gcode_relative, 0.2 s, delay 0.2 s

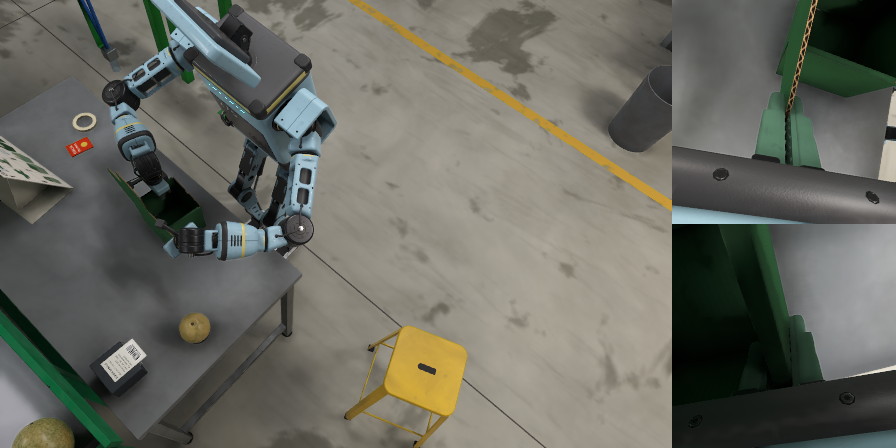R 436 -76 90, 0 -4 -100, -5 -100 4, 11. L 536 174 228, 0 -58 -81, -100 -5 3, 2. Base. Camera 772 908 1647, -40 -25 -88, -67 74 9

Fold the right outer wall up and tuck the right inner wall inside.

T1 G91 G1 X0.3 Y0.2 Z-8.6 A-0.1 B0.0 C0.0 S7.8
T2 G91 G1 X0.0 Y0.0 Z0.0 A0.0 B0.0 C0.0 S0.0
